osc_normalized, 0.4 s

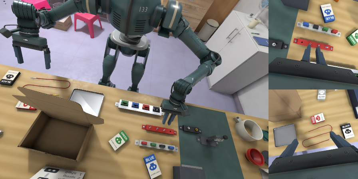R 458 -358 181, 50 4 -87, 7 -100 0, 110. L 537 325 84, 48 4 -87, 6 -100 -1, 18. Base. Camera 776 89 676, -54 5 -84, -19 97 18

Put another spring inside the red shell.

[0.000, 0.000, 0.000, 0.000, 0.000, 0.000, -1.00, 0.123, 0.070, -0.141, 0.000, 0.000, 0.000, 0.66, 0.000, 0.000, 0.000]
